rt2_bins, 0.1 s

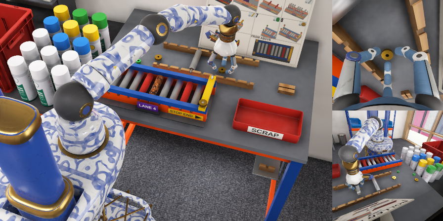R 628 -301 23, -1 1 -100, 58 -82 -1, 39, tips 0 -27 147, 23 14 147, -24 14 147. Base. Camera -529 -518 1077, 61 25 -75, 36 -93 -1

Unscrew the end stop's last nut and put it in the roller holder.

0 127 128 139 128 128 119 184 128 128 128 128 128 128 128 128 128 128 128 128
